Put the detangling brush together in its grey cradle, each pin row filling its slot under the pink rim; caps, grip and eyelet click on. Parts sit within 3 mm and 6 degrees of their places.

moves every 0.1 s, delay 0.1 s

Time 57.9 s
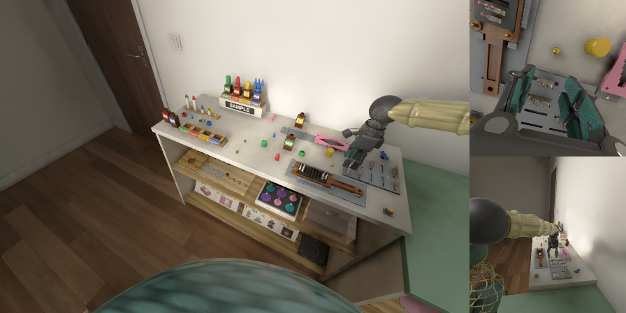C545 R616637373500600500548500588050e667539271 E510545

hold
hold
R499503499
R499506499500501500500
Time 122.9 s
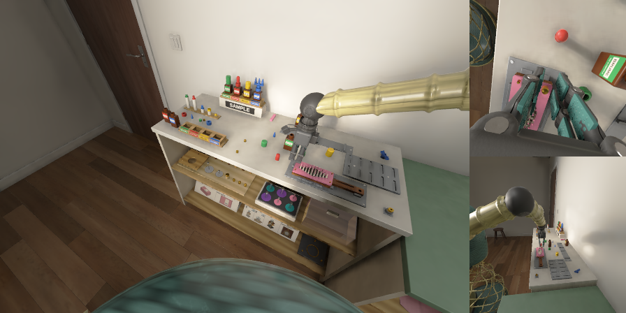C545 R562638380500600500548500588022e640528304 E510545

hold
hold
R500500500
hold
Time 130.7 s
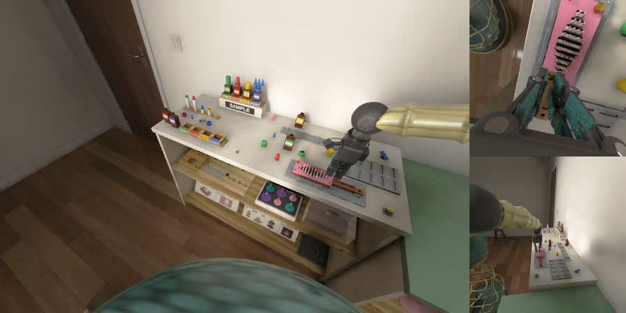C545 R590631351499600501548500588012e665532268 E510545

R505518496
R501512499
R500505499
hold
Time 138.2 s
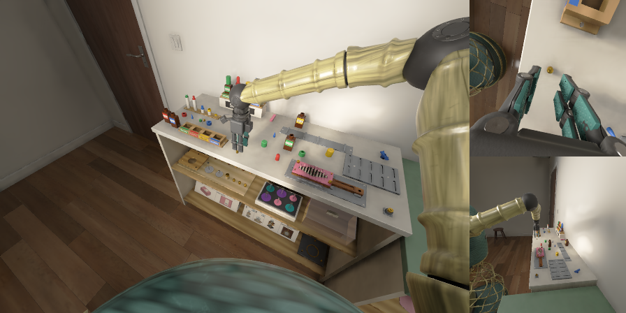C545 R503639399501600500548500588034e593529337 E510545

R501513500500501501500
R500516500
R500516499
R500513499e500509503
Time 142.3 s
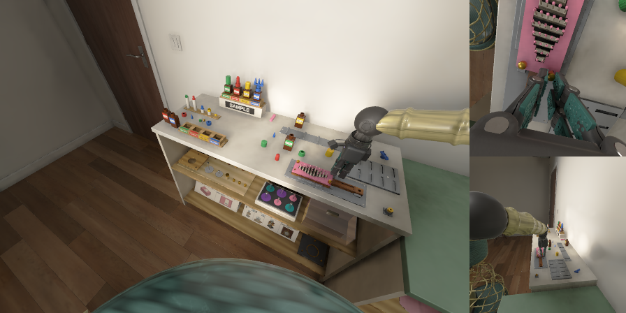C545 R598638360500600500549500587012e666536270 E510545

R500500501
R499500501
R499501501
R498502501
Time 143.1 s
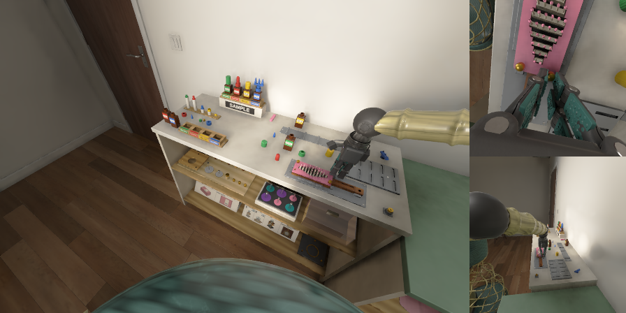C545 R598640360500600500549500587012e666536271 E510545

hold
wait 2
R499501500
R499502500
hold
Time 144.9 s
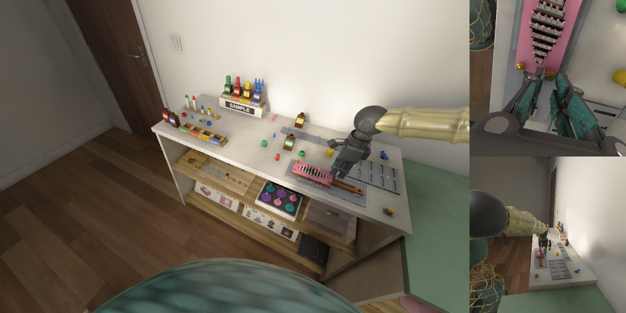C545 R598638360500600500549500587021e665535271 E510545

hold
hold
hold
hold
hold
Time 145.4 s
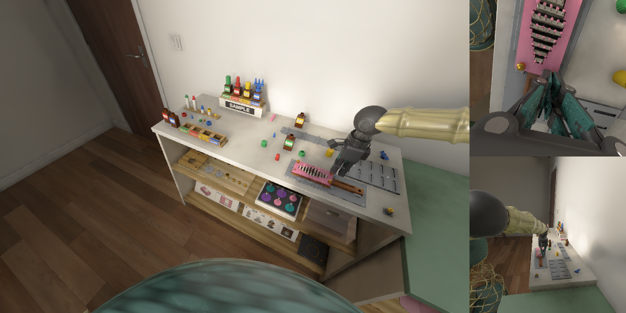C545 R598638360500600500549500587000e665535271 E510545

hold
R499501500
R499504500
R500508500
R500512500e501507503
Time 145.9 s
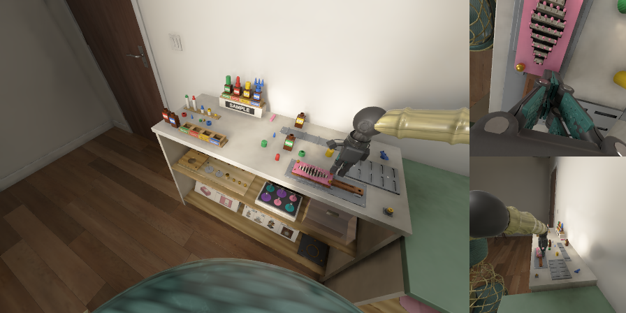C545 R598639360500600500549500587000e665535271 E510545

R500516500
R501519500
hold
R500519500
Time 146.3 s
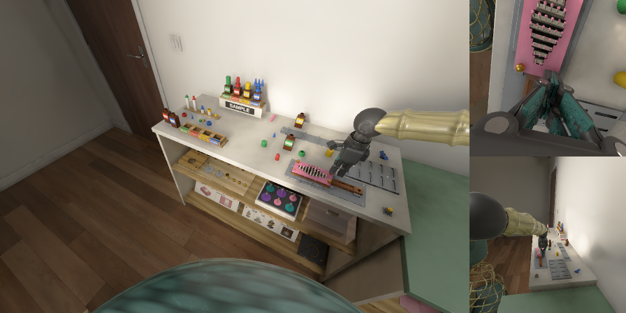C545 R598639361498600502549499587000e666537272 E510545

hold
hold
R500509501
R500501501
R499497500
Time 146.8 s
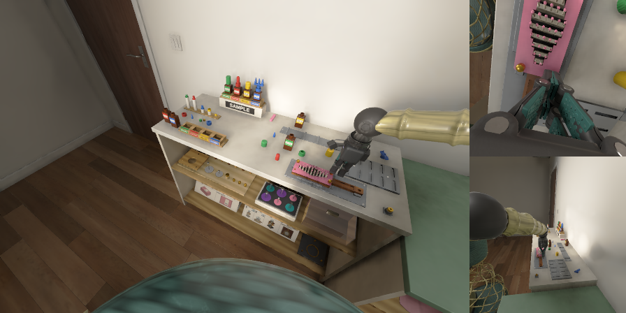C545 R598639361499600501549500587000e666536271 E510545

R500492499
R500484499e501497495
R500479500e502496493
R499479500e500494495
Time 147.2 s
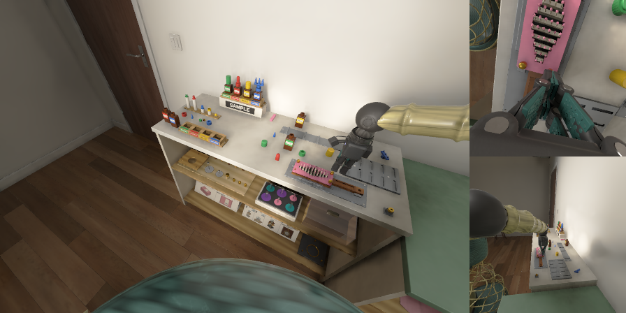C545 R598634360500600500549500587000e665534270 E510545

R499481500e500494495
R499486500
R499492500
R500497500
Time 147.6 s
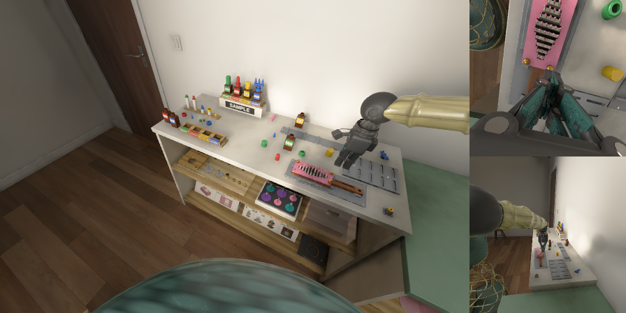C545 R598627360500600500549500587000e666532268 E510545

R500499500
hold
hold
B501500504
B503500516
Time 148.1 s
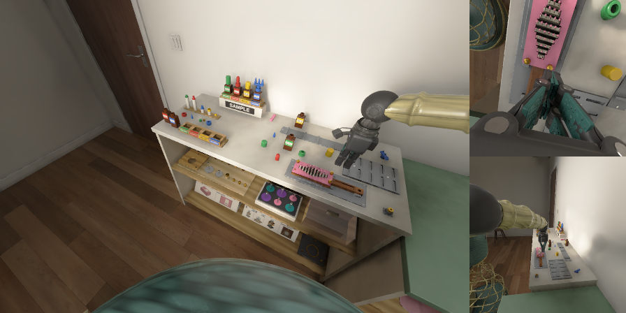C545 R598627360500600500549500587000e666532267 E510545

B506500533
R498501502 B508500547
R497500503 B510501558
B512501565
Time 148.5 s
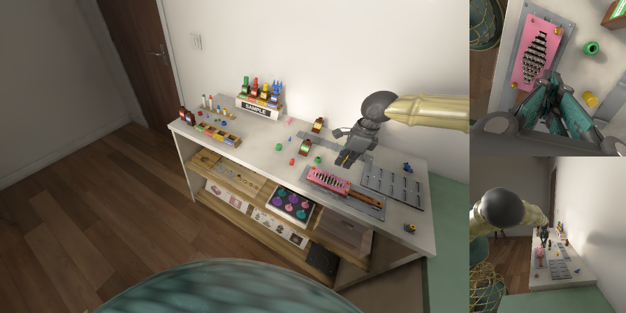C545 R598627360500600500549500587000e666532263 E510545

R498500500500499500500 B513501567
B512501563
B510501557
B508500545
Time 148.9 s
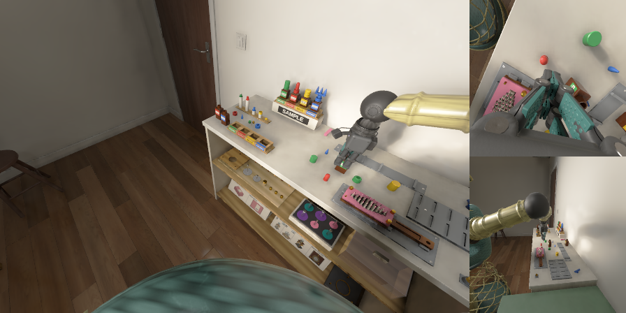C545 R597627360500600500548500588000e666532263 E510545

B506500530
R501499498 B503500514
R502499498
hold
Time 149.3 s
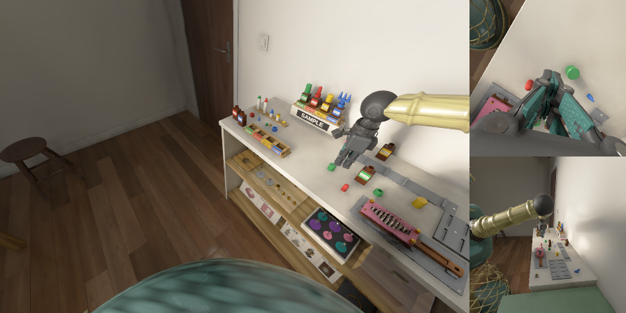C545 R598627360500600500548500588000e665532267 E510545

hold
hold
hold
hold
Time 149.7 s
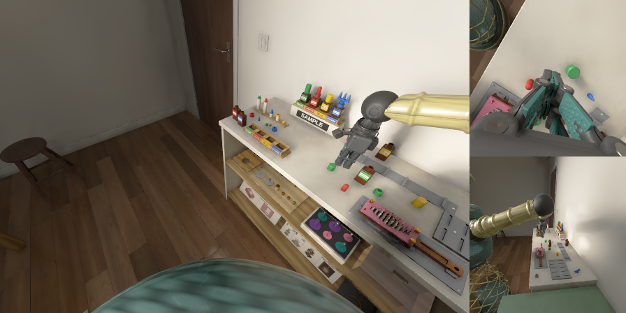C545 R598627360499600500548500588000e666532267 E510545

E494500
E473500
E441500
E407500
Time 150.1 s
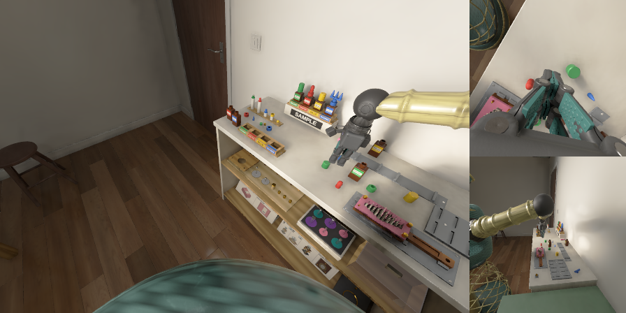C545 R590627366499600500543500590000e663532277 E506545

E382500
E370500
E373500
E391500
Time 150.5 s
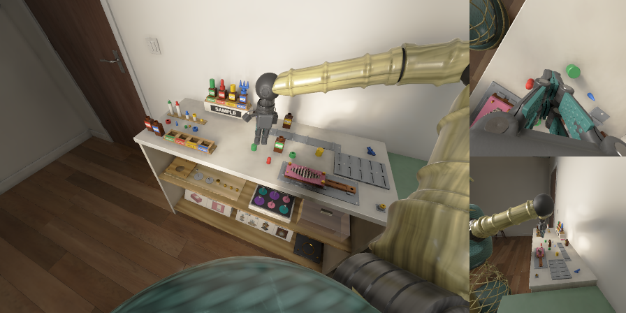C545 R512627394500600500495500600000e619532350 E478545

E423500
hold
hold
hold
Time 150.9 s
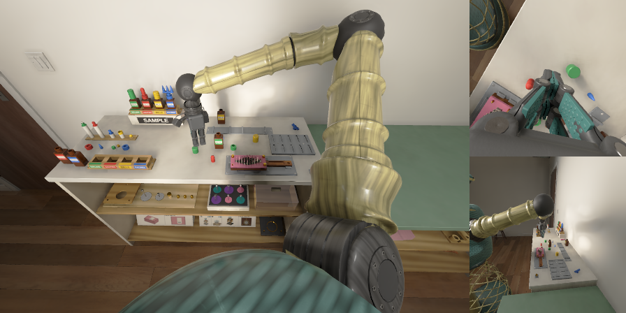C545 R458627390500600500463500593000e573532383 E459545

hold
hold
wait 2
R494499500500502500500
R487499502500506500510
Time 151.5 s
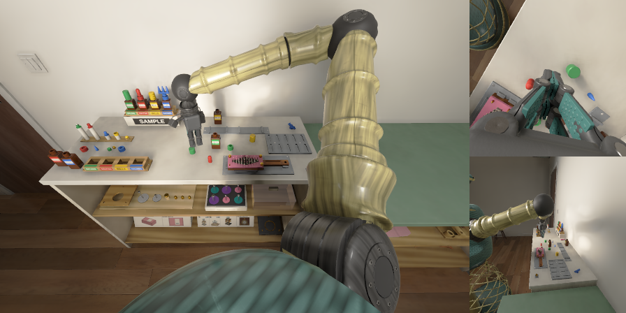C545 R456627389500600500462500593000e571532384 E458545

R476499504500512500507
R466498506500518500510
R456498509500527500500e452487504
R449498510500535500513e446487503
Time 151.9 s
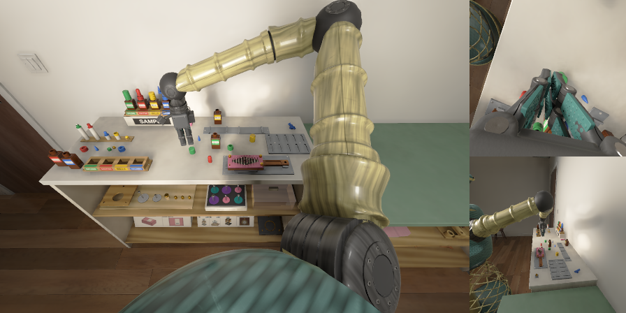C545 R444626392500600499484501599009e560528385 E458545

R447499510500540500500e443487500
R448499510501542501506e444487497
R451500509501544501500e446489495
R453501509501544501505e448490492
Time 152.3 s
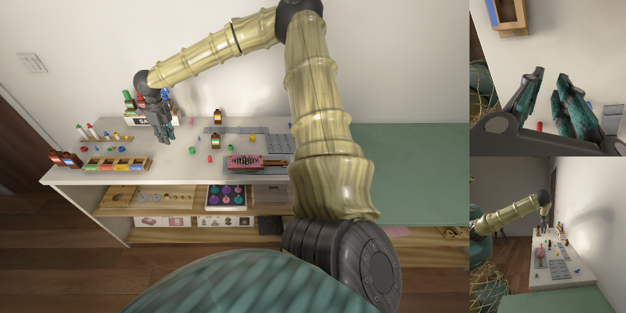C545 R422626396500600500543500590023e535522385 E458545

R454502509500544501500e448493491
R453502509500545501504e449496490
R455503509501545501500e449497488
R455505509501544501500e449500486
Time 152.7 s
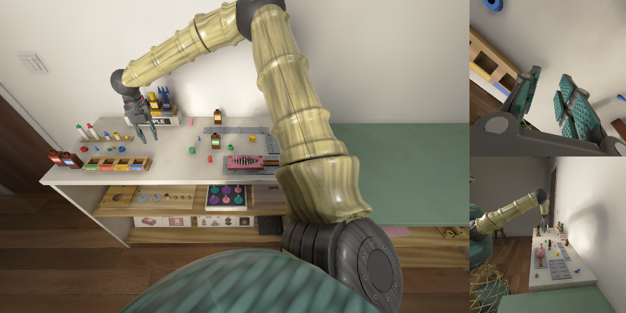C545 R401627400500600500590500543033e512519382 E458545

R453505510500545501500e448503485
R452506510500544501500e447507484
R450507510501544501500e446512483
R450508510501542500500e447518483
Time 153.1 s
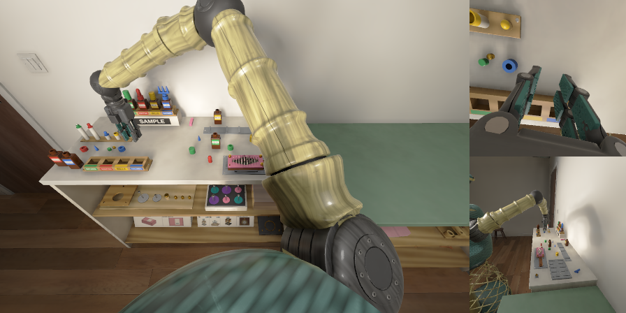C545 R380630404500600500597499477033e489521375 E458545

R451509510500537501500
R454510510501530501500
R463510508501523501500
R472509506501516501500
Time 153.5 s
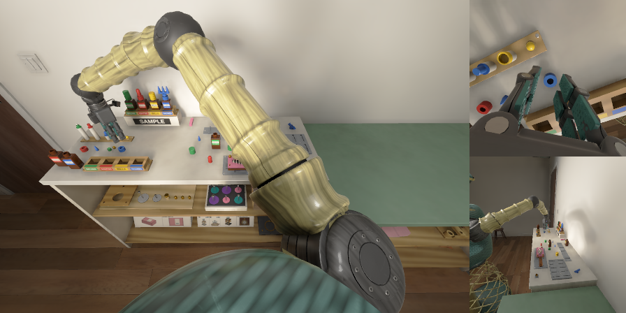C545 R360635408501600500573499432033e466531367 E458545

R484508504501508501500
R492508503501503501500
hold
R500501500500500500500
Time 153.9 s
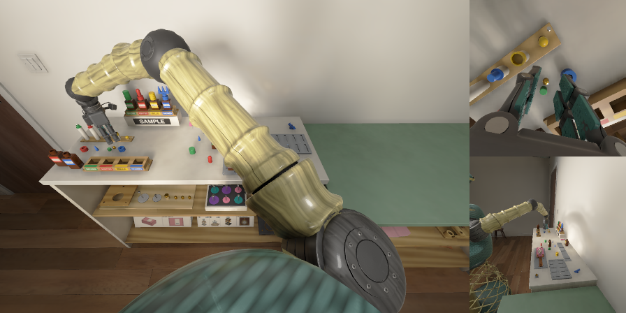C545 R353638410500600500564500424033e457538364 E458545

hold
hold
R501504500500500500487
R501508500
R501514501
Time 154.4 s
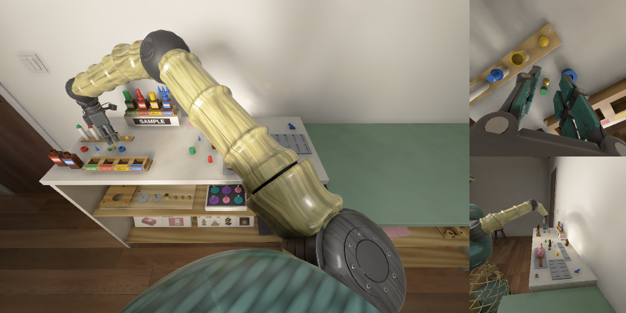C545 R353639410500600500564500424033e457539364 E458545

R500517501e499511503
R500516500e500511504
R500513500
R500509499
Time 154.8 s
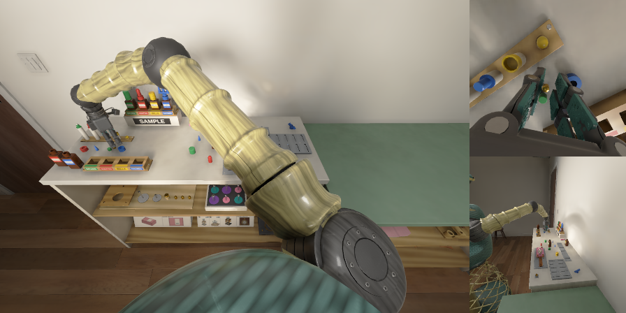C545 R354646410500600500565500424020e456543365 E458545

R500505499
hold
hold
R500500500500499500480
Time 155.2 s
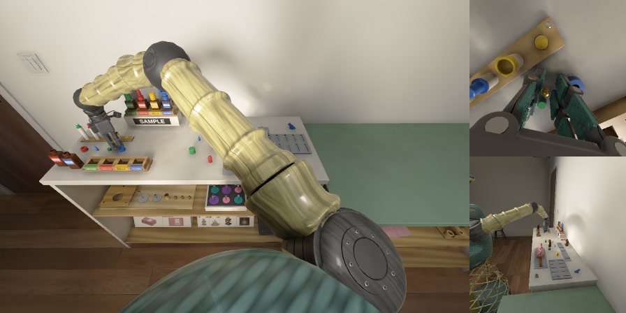C545 R354648410500600500565500424020e456544366 E458545

hold
R500500500500500500500
hold
hold
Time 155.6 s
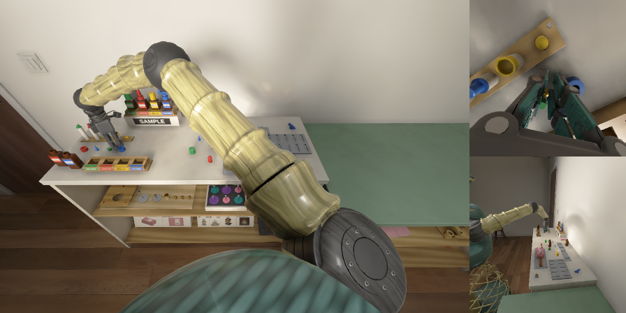C545 R354649410500600500565500424012e456544366 E458545

hold
R500494499
R501487499
R503476499
R509470497500498500500
